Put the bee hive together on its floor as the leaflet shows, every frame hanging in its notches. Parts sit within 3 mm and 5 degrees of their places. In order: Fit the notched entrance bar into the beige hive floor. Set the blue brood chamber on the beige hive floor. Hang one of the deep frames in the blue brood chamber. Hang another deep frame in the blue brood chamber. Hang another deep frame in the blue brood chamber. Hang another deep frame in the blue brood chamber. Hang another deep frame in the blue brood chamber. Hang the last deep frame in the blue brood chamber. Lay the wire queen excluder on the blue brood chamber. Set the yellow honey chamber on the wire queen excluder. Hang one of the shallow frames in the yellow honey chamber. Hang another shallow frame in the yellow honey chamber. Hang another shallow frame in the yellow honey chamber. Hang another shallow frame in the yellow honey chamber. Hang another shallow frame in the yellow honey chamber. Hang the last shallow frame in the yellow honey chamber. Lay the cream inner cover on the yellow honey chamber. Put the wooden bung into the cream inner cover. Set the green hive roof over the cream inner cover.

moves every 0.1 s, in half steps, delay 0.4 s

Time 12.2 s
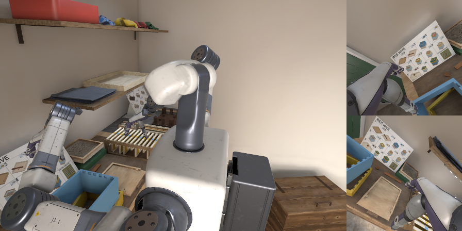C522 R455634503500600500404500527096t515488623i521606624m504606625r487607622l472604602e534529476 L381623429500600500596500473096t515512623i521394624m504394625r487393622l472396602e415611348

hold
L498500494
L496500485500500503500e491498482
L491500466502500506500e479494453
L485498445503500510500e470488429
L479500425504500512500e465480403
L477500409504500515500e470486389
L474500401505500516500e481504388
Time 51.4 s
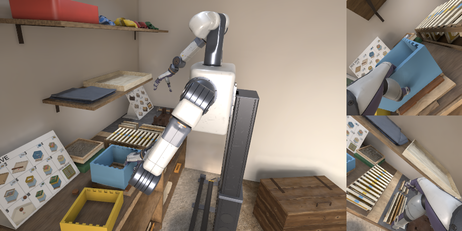C522 R486598613500600500404500527096t515488623i521606624m504606625r487607622l472604602e565493586 L449687500476597505589524461007t515466624i522444626m504445625r487446621l472445609e479628406

hold
L500502500500500500500t499486495i499507497m500502499r501502499l501500500
Lt500501500i500501500m500501500r500501500l499500500
Lt500502500i500498500m500498500r500498500l500498500
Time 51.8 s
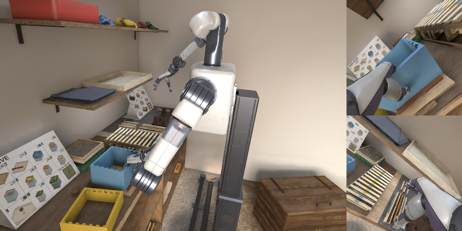C522 R486598613500600500404500527096t515488623i521606624m504606625r487607622l472604602e565493586 L449689501476597505589524461007t515466624i522444626m504445625r487446621l472445609e480629407

Lt500504500i500496500m500496500r500496500l499496500
Lt500509500i500488500m500487500r499488500l500489500
Lt500512500i500484499m500486500r500490500l500485500
Lt500507500i499486499r500490500
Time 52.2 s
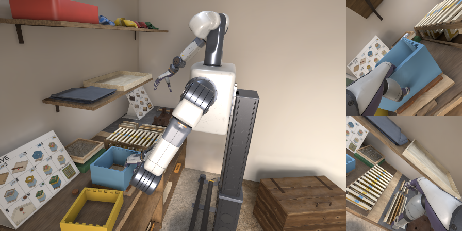C522 R486598613500600500404500527096t515488623i521606624m504606625r487607622l472604602e564493586 L449689501477597505589523461008t515467624i521443626m504445625r488446621l473445609e479629407

Lt500502500i499495500m500496500r501493500l500492500
Lt500498500i500501500
Lr500497500
L500496500i500502500
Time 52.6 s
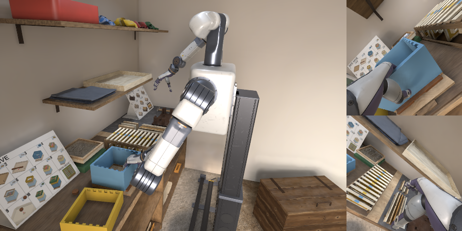C522 R486598613500600500404500527096t515488623i521606624m504606625r487607622l472604602e565493586 L449690501477597505589524461027t515476624i522433626m504434625r487437621l472435609e480629407

L500488500
L499476498e489492496
L500462500e485490494
L498448501e485490494
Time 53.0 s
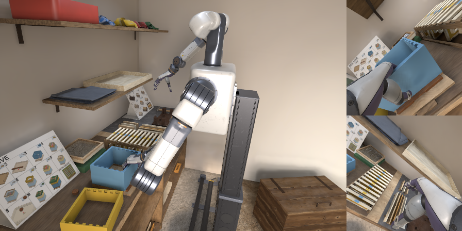C522 R486598613500600500404500527096t515488623i521606624m504606625r487607622l472604602e565493586 L449690500476597506589524461033t515477624i521428625m504430625r488430621l472427609e480629407

L498436501e485490494
L500434500e485488494
L500436500e485488497
L500448500e486492498
